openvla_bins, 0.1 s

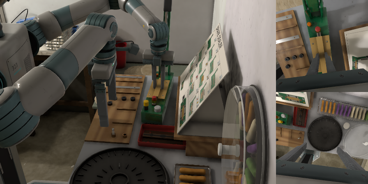R -89 50 1012, 3 85 53, -10 53 -84, 128. L 92 -29 1502, 3 84 54, 97 9 -21, 22. Base. Camera 870, -3 -85 -53

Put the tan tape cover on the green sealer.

128 128 128 128 128 128 255 128 131 130 128 128 128 39 128 128 128
